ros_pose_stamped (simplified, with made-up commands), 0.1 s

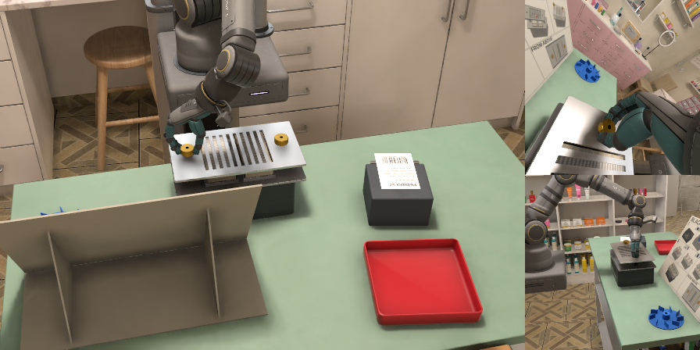R 472 -94 922, 0 0 -100, -41 -91 0, 21, tips 13 22 104, 19 55 105, 5 56 105. Base. Camera 1562 -179 1748, -75 16 -64, 21 98 0
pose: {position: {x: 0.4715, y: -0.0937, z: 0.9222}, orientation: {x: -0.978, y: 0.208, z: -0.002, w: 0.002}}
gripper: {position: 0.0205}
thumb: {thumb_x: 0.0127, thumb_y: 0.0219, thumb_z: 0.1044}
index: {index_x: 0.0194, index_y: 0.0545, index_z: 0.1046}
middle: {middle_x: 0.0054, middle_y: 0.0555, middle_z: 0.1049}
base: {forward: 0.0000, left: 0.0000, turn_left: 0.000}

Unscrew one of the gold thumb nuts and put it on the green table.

pose: {position: {x: 0.4723, y: -0.0932, z: 0.9231}, orientation: {x: -0.991, y: -0.130, z: -0.001, w: -0.001}}
gripper: {position: 0.0057}
thumb: {thumb_x: 0.0149, thumb_y: 0.0455, thumb_z: 0.0959}
index: {index_x: 0.0184, index_y: 0.0443, index_z: 0.1014}
middle: {middle_x: 0.0050, middle_y: 0.0432, middle_z: 0.0997}
base: {forward: 0.0000, left: -0.0001, turn_left: 0.000}
